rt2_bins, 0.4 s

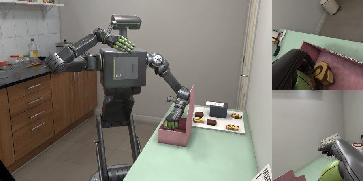R 351 -33 492, 34 75 -57, 92 -14 37, 96, tips 15 -12 123, 21 106 124, 4 106 125, -13 107 122, -28 104 102. L 456 185 37, 18 7 -98, -44 90 -2, 19, tips 17 -23 106, 17 -71 107, 6 -44 73, -10 -41 65, -22 -39 59. Base. Camera 1713 -402 662, -92 27 -27, 28 96 2

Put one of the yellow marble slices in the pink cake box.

0 128 128 128 128 128 128 0 128 128 128 128 128 128 128 128 128 128 128 128 128 128 128 130 128 106 128 127 126 198 128 130 131 128 126 131 128 128 128 128 128 128 128 128 128 128 128 128
